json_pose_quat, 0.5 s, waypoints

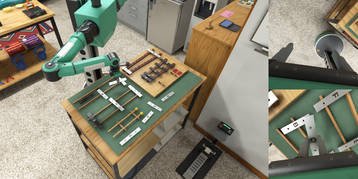R 369 -396 92, 6 5 -100, 64 -77 0, 23. L 403 397 311, 0 0 -100, 0 -100 0, 110. Base. Camera 788 -1220 1054, -22 62 -76, 94 33 0
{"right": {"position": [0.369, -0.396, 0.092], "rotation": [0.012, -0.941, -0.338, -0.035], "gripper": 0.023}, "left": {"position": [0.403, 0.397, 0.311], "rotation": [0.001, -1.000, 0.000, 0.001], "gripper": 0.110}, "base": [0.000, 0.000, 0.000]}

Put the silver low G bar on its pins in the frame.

{"right": {"position": [0.405, -0.272, 0.092], "rotation": [0.017, -0.734, -0.678, -0.017], "gripper": 0.015}}
